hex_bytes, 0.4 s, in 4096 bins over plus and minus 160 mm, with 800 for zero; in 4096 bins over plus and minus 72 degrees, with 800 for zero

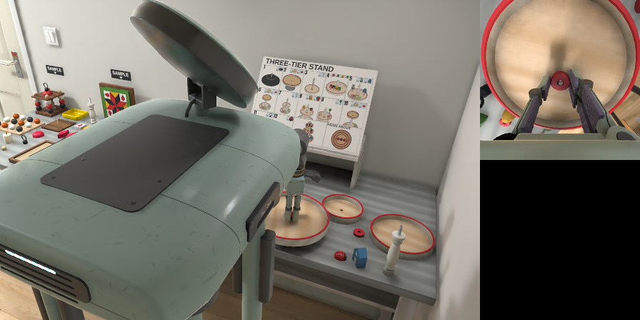R 172 746 996, 0 100 0, 9 0 -100, 34. Base. Camera 816, 1 49 87, 100 -1 0

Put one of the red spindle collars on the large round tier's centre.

7FE7FF86B800800800BF7800800800
